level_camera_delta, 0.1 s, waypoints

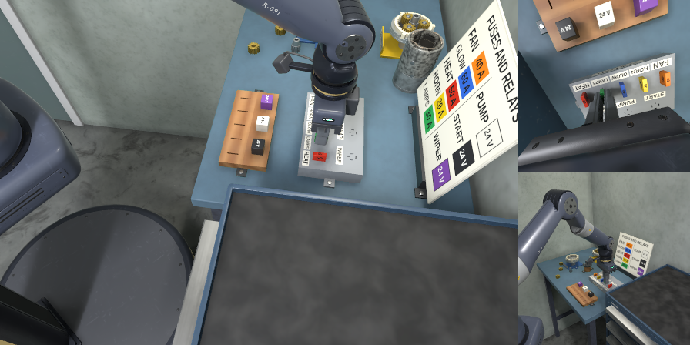R 107 550 439, -1 100 0, 15 0 99, 6. Base. Camera 605, -1 84 55, 100 1 0

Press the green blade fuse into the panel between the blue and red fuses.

R500516500500500500494 B500500500
